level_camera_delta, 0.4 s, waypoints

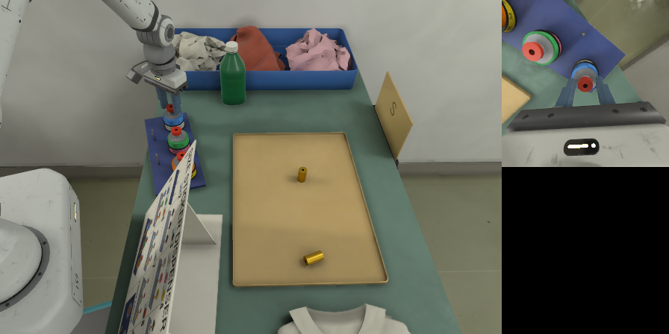R -213 640 787, 0 100 0, -83 0 55, 37. Base. Camera 720, 1 75 66, 100 -1 0

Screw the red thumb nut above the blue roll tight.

R500500500500500500484 B500500500
